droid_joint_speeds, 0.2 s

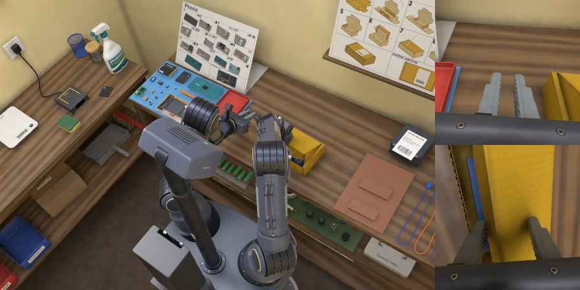R joints -53 43 -22 97 -28 39 -30, 491 28 105, 40 -4 -92, 91 -8 40, 49. L joints -44 41 -60 132 -23 -51 24, 526 218 117, 91 -8 -40, -8 -100 1, 15. Torso joints 447. Base. Camera -317 -519 1511, 38 44 -81, 60 -79 -15

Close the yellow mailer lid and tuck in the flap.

[-0.31, 0.10, -0.28, 0.27, -0.28, -0.39, 0.43, 0.29, 0.06, -0.01, 0.07, -0.30, -0.08, 0.26, 0.10, 0.86, 0.000, 0.000, 0.000, 0.00]
